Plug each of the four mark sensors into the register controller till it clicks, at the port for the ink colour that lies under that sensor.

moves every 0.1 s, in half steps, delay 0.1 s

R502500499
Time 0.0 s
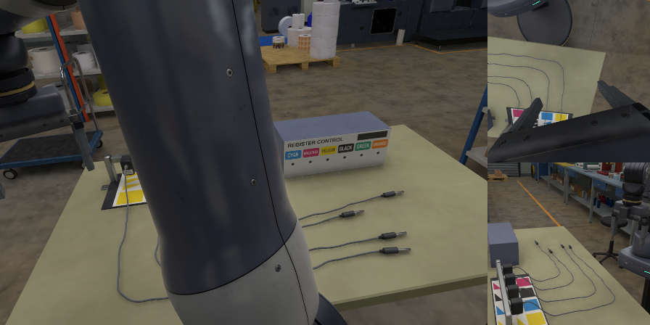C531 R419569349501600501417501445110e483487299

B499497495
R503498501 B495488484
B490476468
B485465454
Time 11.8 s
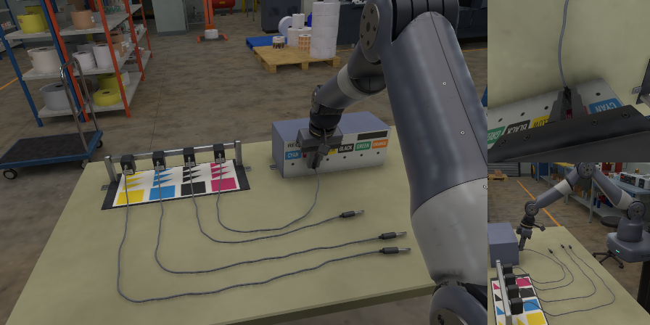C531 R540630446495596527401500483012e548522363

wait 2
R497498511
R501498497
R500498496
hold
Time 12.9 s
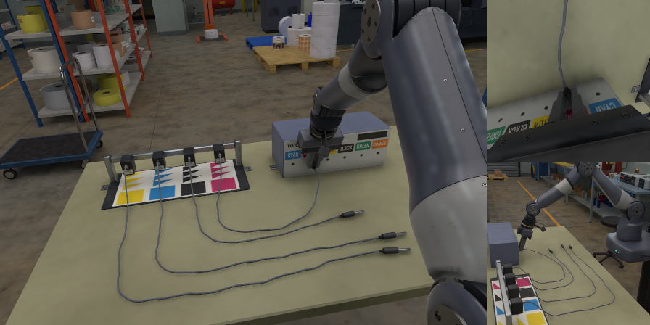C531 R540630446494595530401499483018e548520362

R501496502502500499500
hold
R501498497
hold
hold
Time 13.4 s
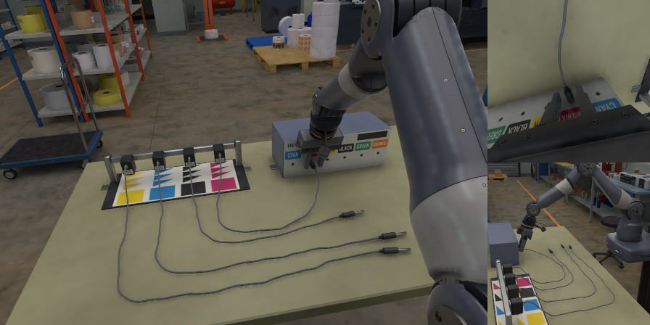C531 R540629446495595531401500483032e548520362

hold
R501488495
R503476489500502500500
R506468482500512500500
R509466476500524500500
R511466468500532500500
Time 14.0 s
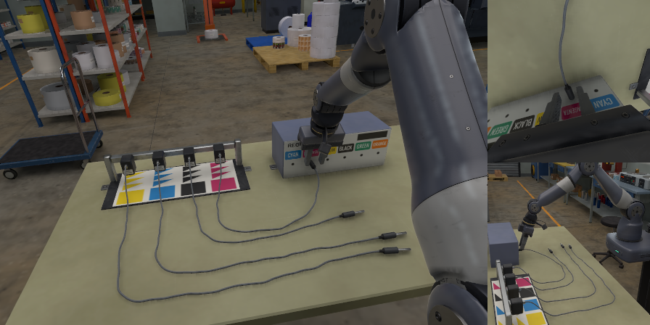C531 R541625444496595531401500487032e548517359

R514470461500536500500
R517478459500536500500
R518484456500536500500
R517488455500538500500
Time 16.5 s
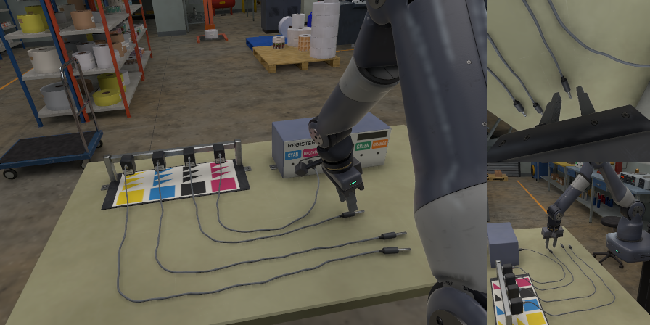C531 R555632404531595507475500597032e544508350

R495536491
R498524497501502502500
R502512499
hold
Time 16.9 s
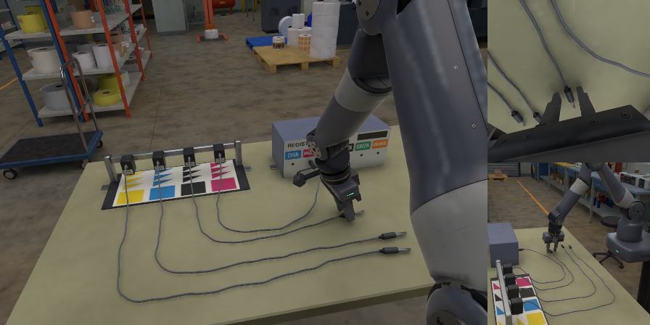C531 R554640403531595507476500597032e543512354

hold
hold
R501498497500500500468
hold
hold
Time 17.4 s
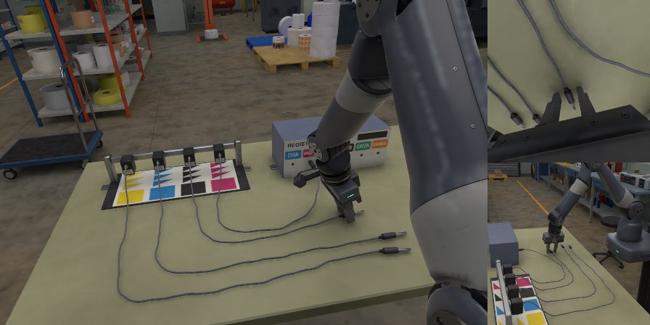C531 R554640403530595507476500597029e543512354

hold
hold
hold
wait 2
R501484502500492500500
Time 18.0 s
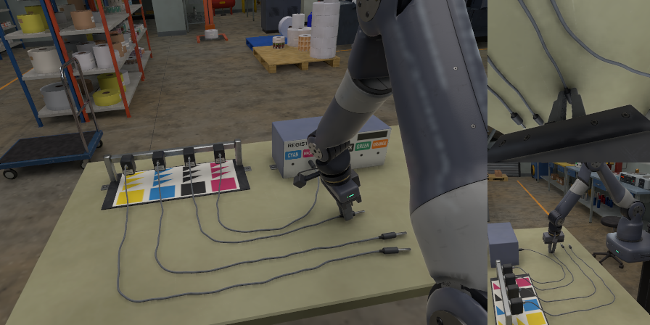C531 R554640403530595507476500597012e543512354

R502468503500482500500
R504458507500472500500
R508454514502466499500
R510456520500462500500
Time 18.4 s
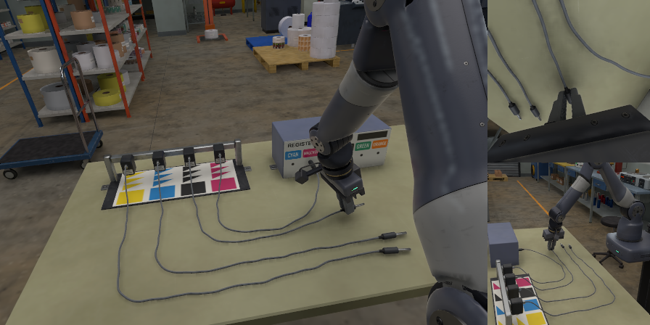C531 R555634404529595511464500593012e544508350

R513458525500462500500
R517462532500462500500
R519468535500462500500
R521474539500462500500
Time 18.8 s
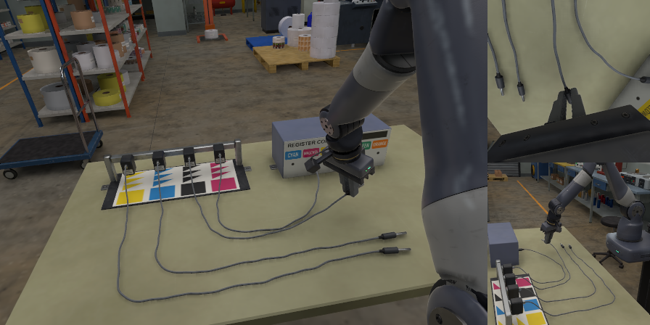C531 R557625409525595519439500579012e548503345

R522478540500462500500
R522484543503460501500
R520490544503460501500
R520496544500462500500
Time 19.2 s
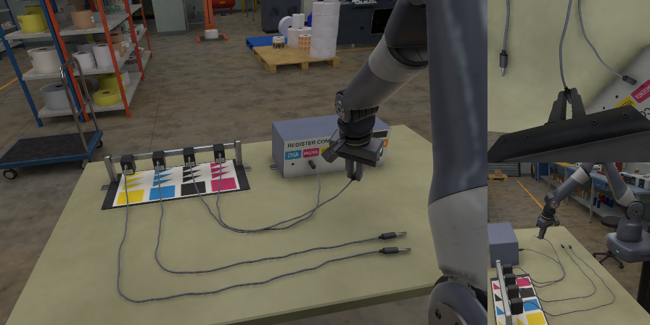C531 R562621419518595526419500558012e552503345

R520500544500462500500
R520504544500460500500
R519510542502462499500
R514516543502462499500
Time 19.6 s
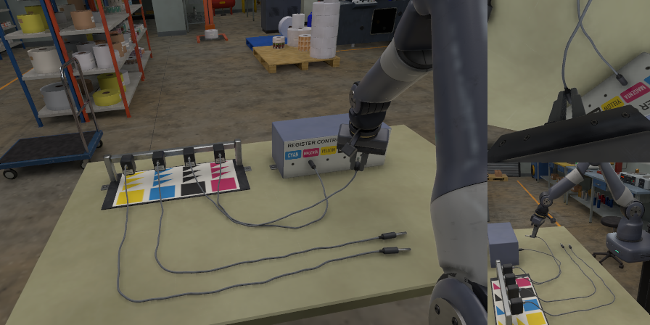C531 R566621429510595529405500532012e557507349

R512520539500462500500
R508524533500460500500
R503524524500462500500
R499520514502466499500
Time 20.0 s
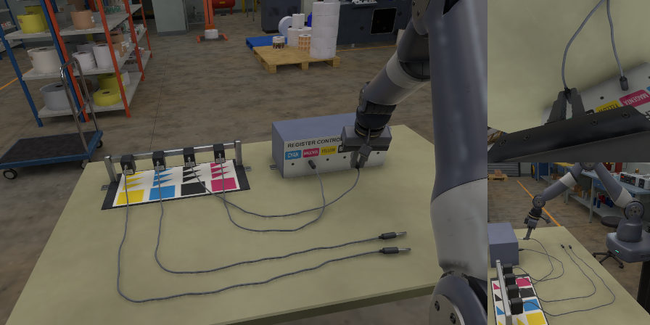C531 R569626437501595531400500503012e561513356

R499512505503472501500
R498504501501484502500
hold
hold
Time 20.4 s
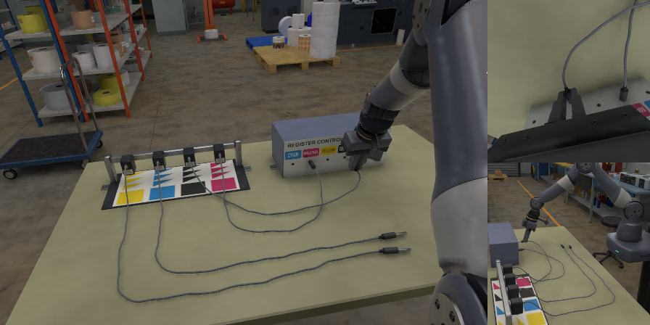C531 R569629440494595531401500483012e563517358

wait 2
R500500504499500498500
R499502510
R498502513
R498498515
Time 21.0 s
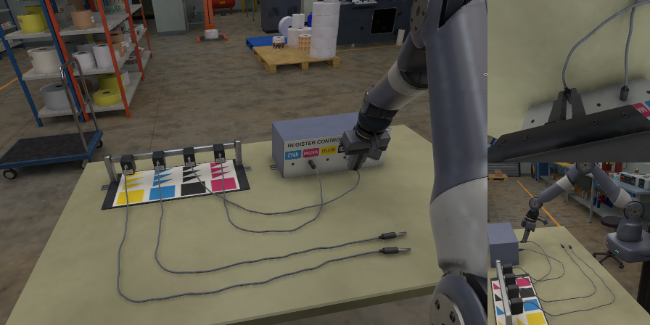C531 R568629441495595530401500483012e563518359

R497498518
R496498521
R496498521
R496496524
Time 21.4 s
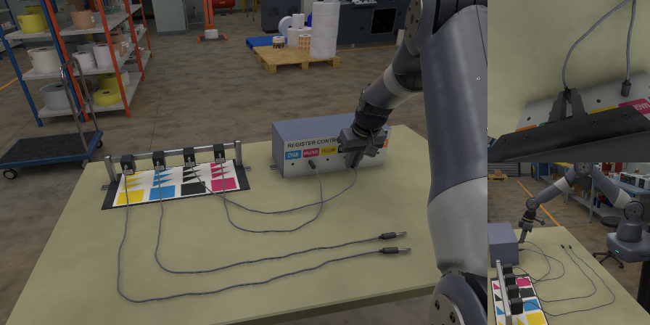C531 R568630445495595530401500483012e562521362

R497496525
R495498526
R494498532
R494498532
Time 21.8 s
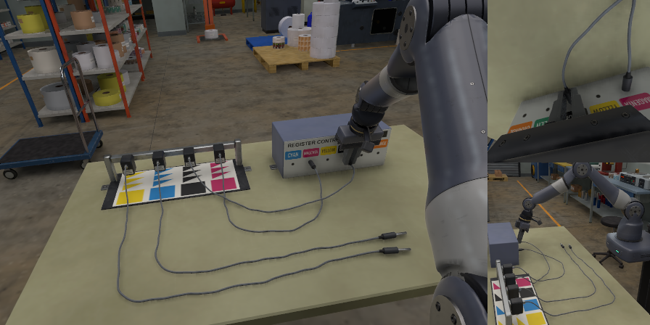C531 R567630449495596529401500483012e562524364

R496498528
hold
hold
R497498525
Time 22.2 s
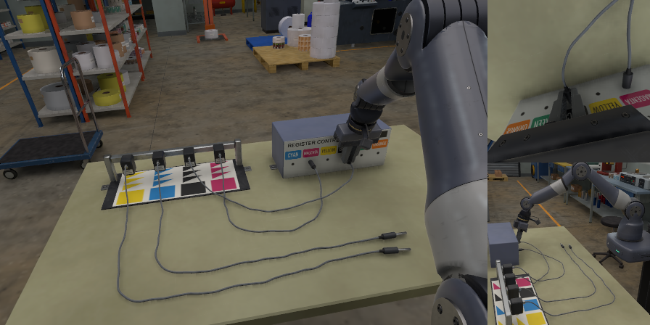C531 R567629450495596527401500483012e562526365

R497498523
R499498510
R501498497
R501498495
hold
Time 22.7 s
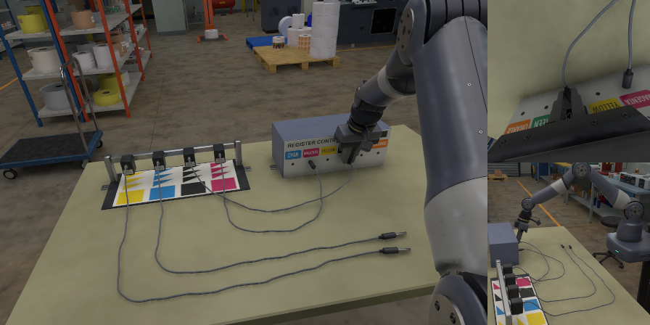C531 R567629450495595530401500483012e562524364

hold
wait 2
R501498497500500500520
hold
hold
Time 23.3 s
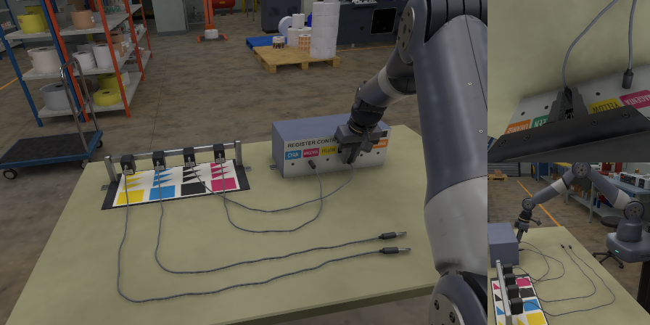C531 R567629450495595530401500483020e562524364

hold
hold
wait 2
R500486493
R501472486500502500500
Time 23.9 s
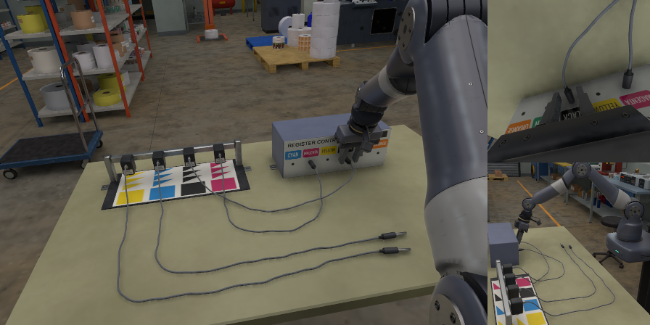C531 R567629450495595530401500483032e562524364

R504462472500512500500
R505464459498522501500
R505468450500530500500
R504474446500534500500
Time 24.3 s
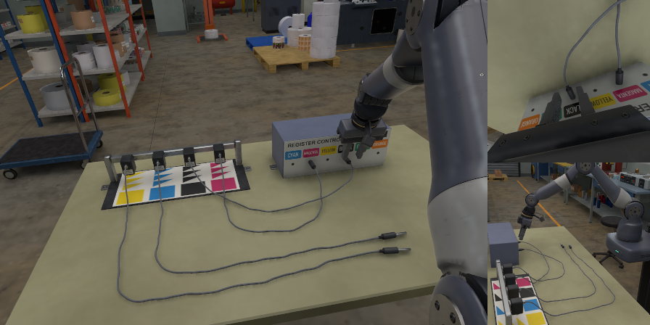C531 R568623445497595530400500492032e561517358

R505480443500536500500
R507486442500536500500
R506490440499536498500
R506492440499536498500
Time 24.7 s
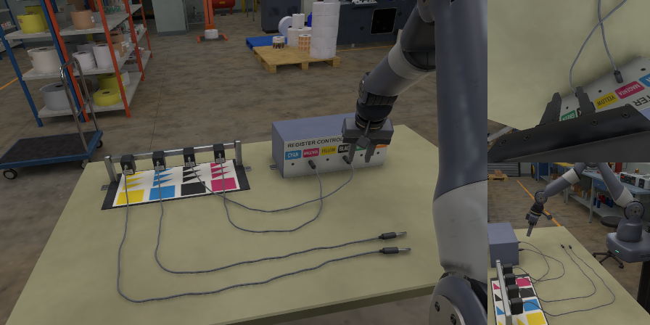C531 R569618433506595531402500519032e559508350

R505496439500536500500
R506500438500536500500
R505502439500536500500
R506504440500536500500
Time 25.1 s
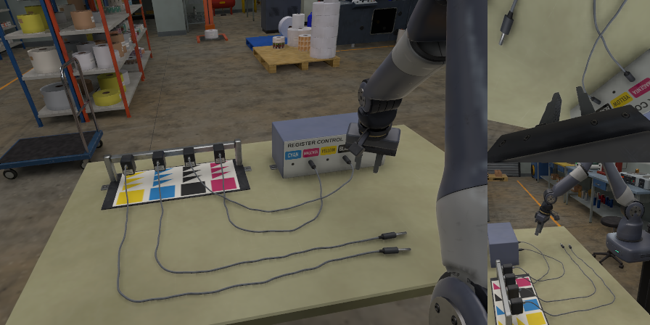C531 R570617419514595528410500545032e557502343

R505506439498536501500
R505508439498536501500
R506510440500536500500
R504514441500536500500
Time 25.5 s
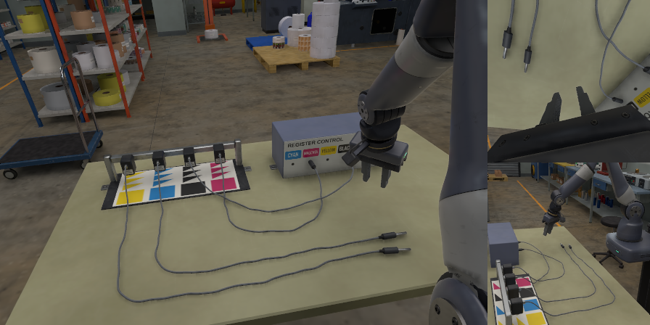C531 R571619406521595523426500567032e555498338

R504518441500536500500
R504520441499536498500
R503524444499536498500
R504530449500536500500
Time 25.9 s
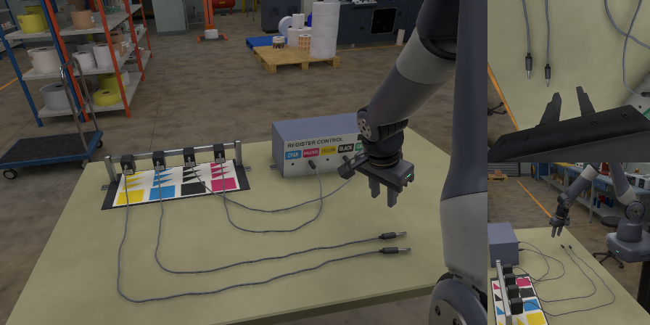C531 R571623393527595517447500585032e554497335

R503532458500536500500
R503530470500534500500
R502526480500530500500
R501518490500526500500
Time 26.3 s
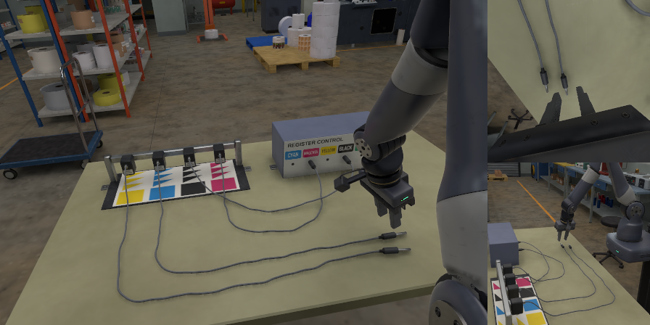C531 R572629384530595509471500596032e554499339

R501508497500516500500
hold
hold
R500520500
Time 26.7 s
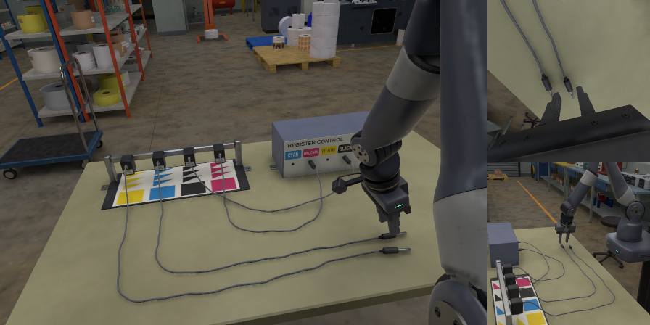C531 R572632383531595505483500599032e553501341

R500540500
R500538500
R501526497
R499512498
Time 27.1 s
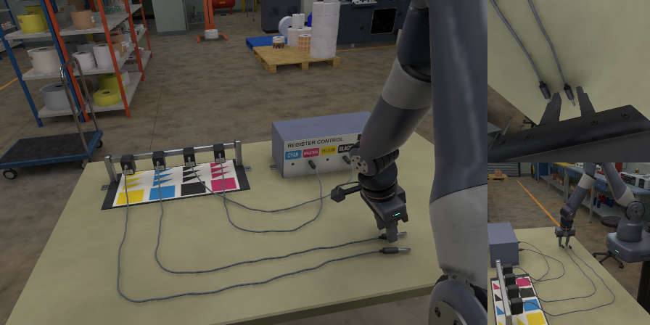C531 R572638383531595505483501599032e553505347

hold
hold
R502500499
R502500499500500500468
hold
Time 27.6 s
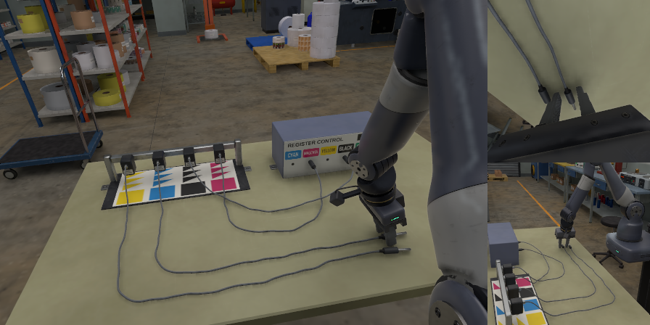C531 R572640383531595505483500599032e553506348

hold
hold
hold
hold
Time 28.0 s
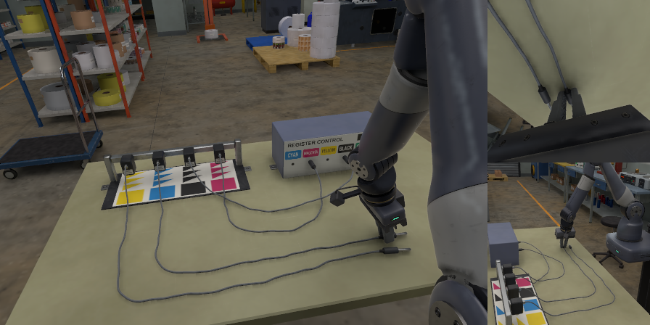C531 R572640383531595505483500599013e553506348

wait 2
R498480501500492500500
R494460506500484500500
R488452515501474502500
R480452524501466502500
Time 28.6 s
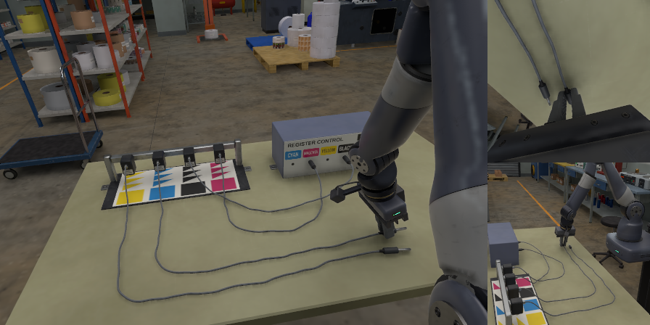C531 R571636384531595507477500597013e553503344

R470454532500464500500
R465462538500464500500
R461470543500464500500
R459476544500464500500
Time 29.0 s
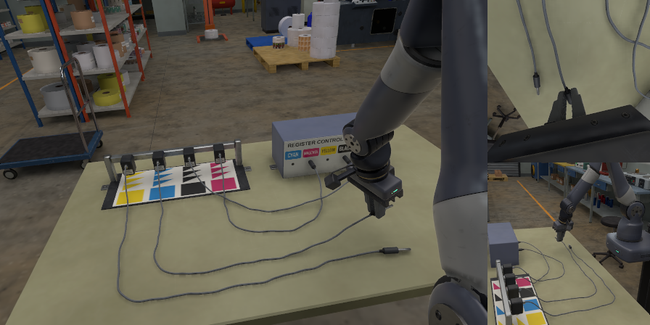C531 R565626391528595515452500588013e551498338

R460480546500464500500
R458484547501462502500
R458488547501464502500
R458492547500464500500
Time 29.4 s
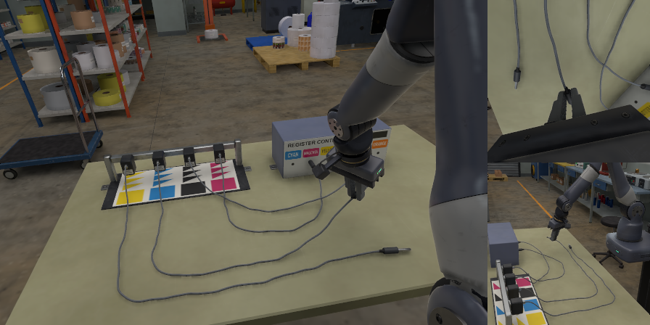C531 R556622401522595522430500571013e548498337

R456494548500464500500
R456496548501464502500
R456500548501462502500
R456504548501462502500
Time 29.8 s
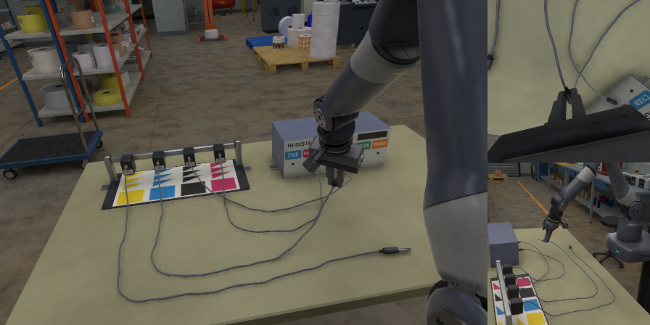C531 R546621412516595527413500549013e545501341

R458506547500464500500
R458508547502464499500
R461516547501464502500
R464520545501464502500
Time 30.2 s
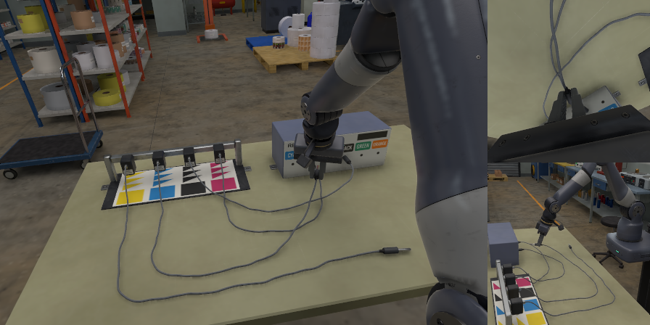C531 R536622423508595530403500523013e543505347

R472522538501464502500
R478524530501464502500
R486520520502468499500
R492514510502474499500
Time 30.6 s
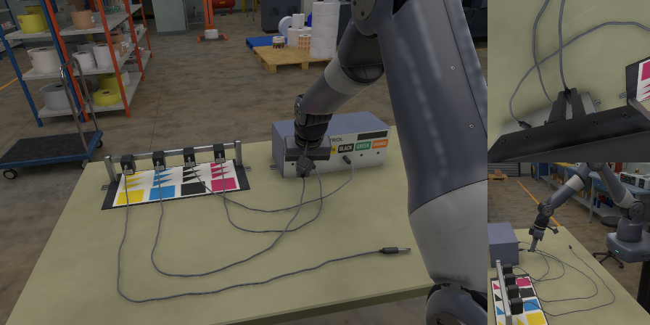C531 R530628432498595531400500496013e541512354

R497506502501484502500
R502502499
hold
hold
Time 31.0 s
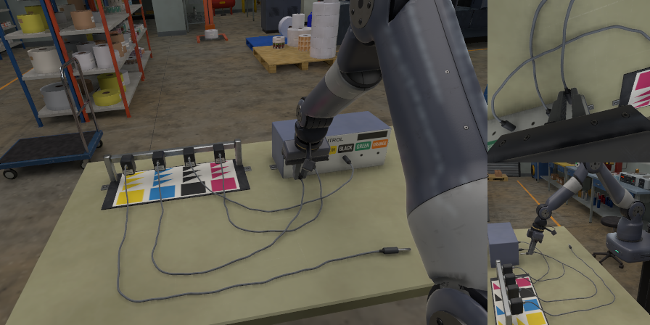C531 R529630433494595531401499483013e542514356

R500496504499500498500
R498496513496500498500
R498498515
R497498514
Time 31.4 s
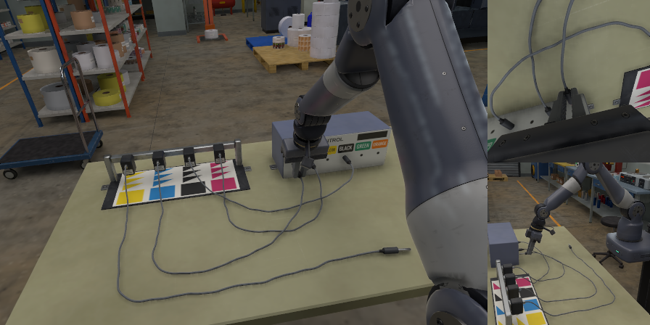C531 R528630435495595529401500483012e542515356

R497498518
R497498523
R496498533
R497500525
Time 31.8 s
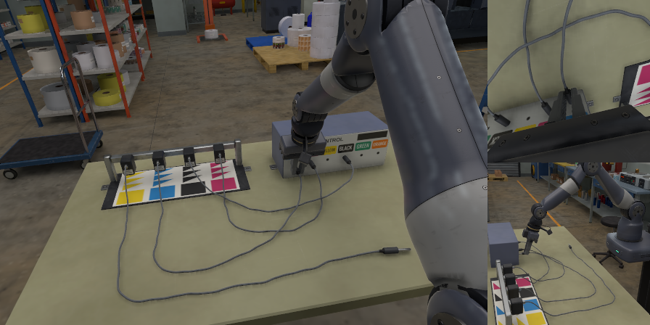C531 R528630439495596529401500483013e541517358

R496498524
R496500528
R495500534
R495500534
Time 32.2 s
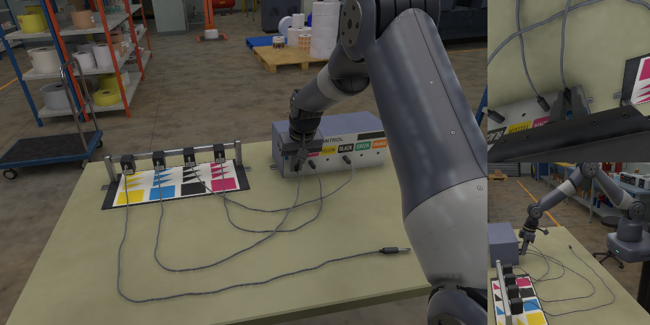C531 R527630443495596528401500483013e541520361

R496498528
hold
R496498528
hold
R497498525
R497498511
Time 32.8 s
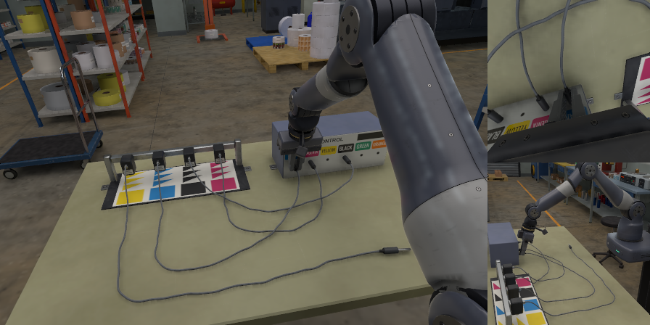C531 R527630444496597526401500483012e541522362

R501498497
R501498495
hold
hold
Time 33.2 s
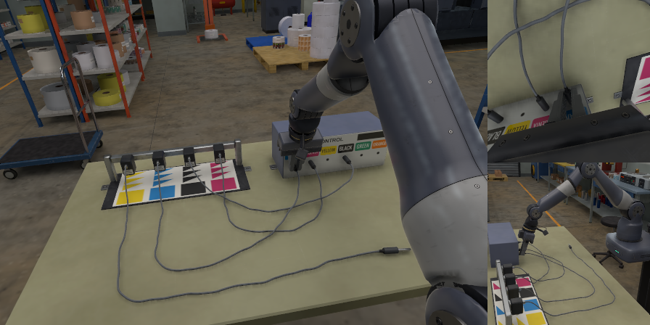C531 R527630444495596529401500483012e541520361

R501498497503500501520
hold
R502496499
hold
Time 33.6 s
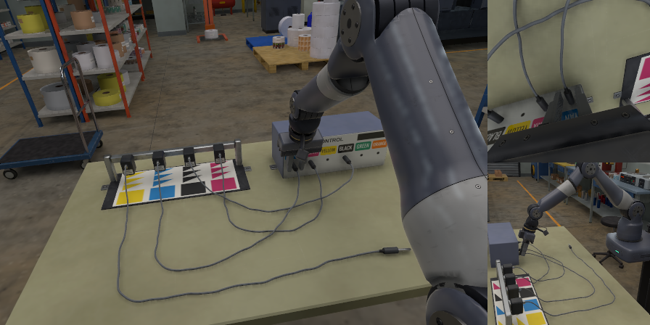C531 R527630443495595530401500483030e541520361

hold
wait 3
R502484492
R507470481500502500500
R517462466500514500500
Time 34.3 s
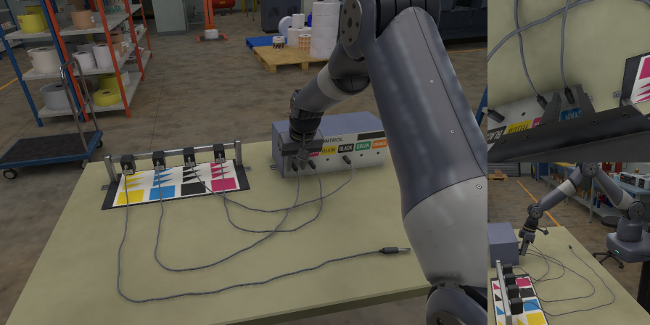C531 R527629443495595530401500483032e541519360

R526462454500526500500
R530466446500534500500
R533476442500538500500
R536484440500538500500
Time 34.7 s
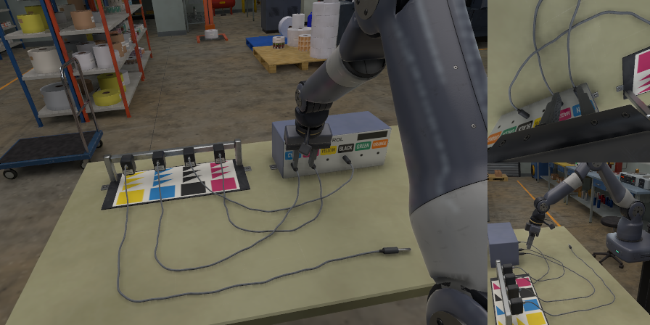C531 R532621434500595531400500500032e543510352

R538486439500538500500
R540490438499538498500
R539494437499540498500
R539498437500540500500
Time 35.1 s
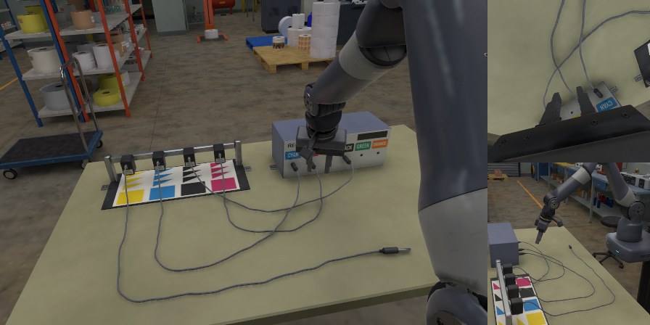C531 R540618421509595529404500529032e544502343

R537500438500538500500
R538502439500538500500
R538502439500538500500
R540506438499540498500
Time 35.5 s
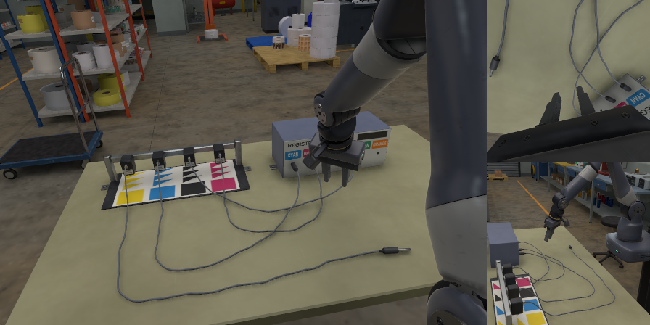C531 R548618407517595526417500556032e546498337

R539508437499540498500
R537510438500538500500
R536512440500538500500
R536516440500540500500
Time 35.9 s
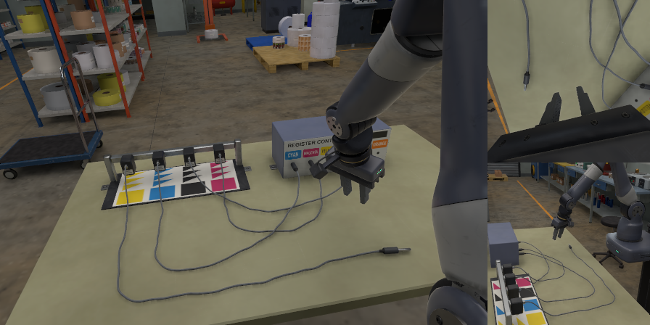C531 R556619394524595520437500578032e548495332

R535518439500540500500
R535524439500538500500
R534528444499538498500
R527532456499538498500
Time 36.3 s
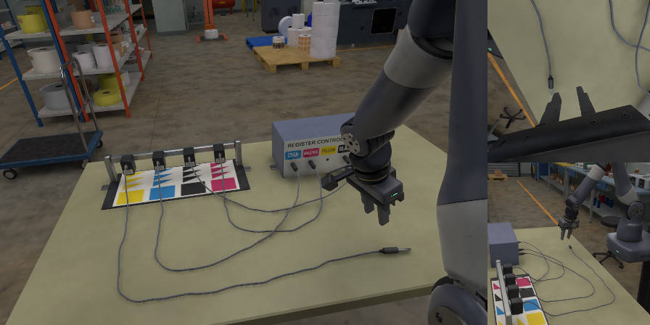C531 R564624380529595512463500593032e550494331

R519532465500538500500
R511528477500534500500
R507520489500526500500
R502510496500516500500
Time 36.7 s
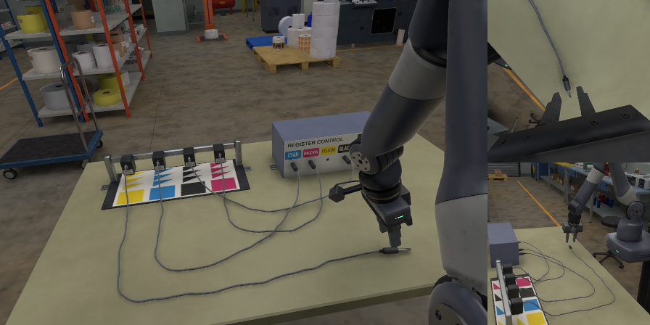C531 R568631373531595503490500599032e551497336

hold
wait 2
R502500499
hold
R500502500
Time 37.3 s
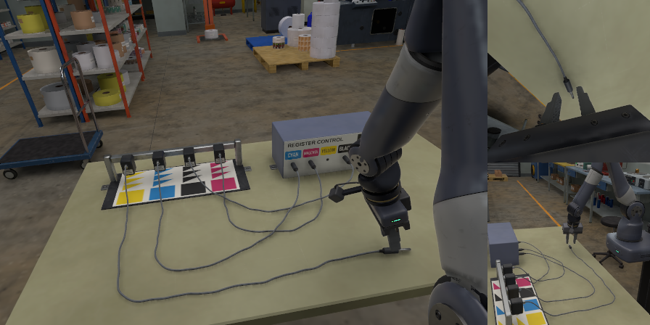C531 R569632372531595501497500600032e551498338

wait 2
R502498499
hold
R502502499
R502520499
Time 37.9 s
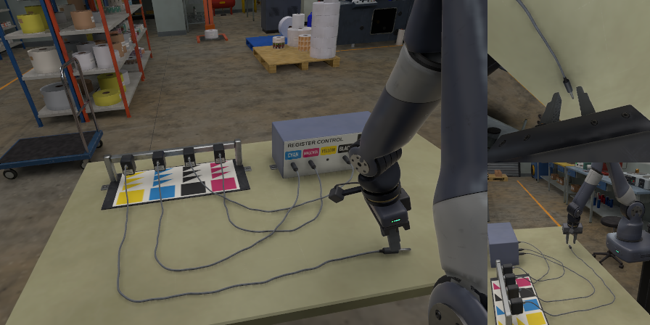C531 R569632372531595501497500600032e551498338

R502536499500498500500
R500536500
R500526500
R500512500
